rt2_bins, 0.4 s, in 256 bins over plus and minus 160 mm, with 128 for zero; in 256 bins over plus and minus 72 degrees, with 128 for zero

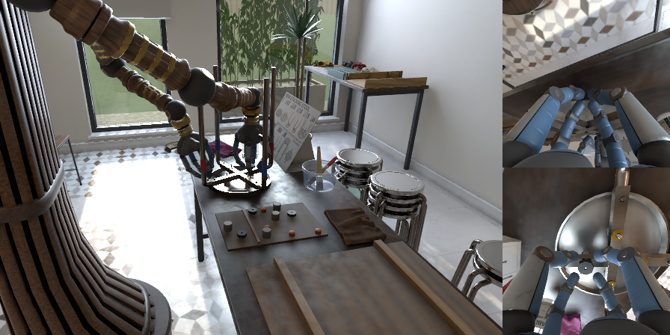R 681 181 69, 0 0 -100, -90 43 0, 47, tips 0 -33 179, 34 0 179, 0 34 179, -34 0 179. L 493 219 36, 35 -16 -92, -31 91 -27, 16, tips 0 18 179, 18 0 179, 0 -18 179, -18 0 179. Base. Camera 301 -1199 685, 24 88 -40, 96 -26 1

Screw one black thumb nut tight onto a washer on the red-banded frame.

0 129 128 128 129 128 202 193 128 128 128 128 128 128 128 128 128 128 128 128 128 128 128 128 128 128 233 128 128 128 128 128 128 128 128 128 129 127 127 128 128 128
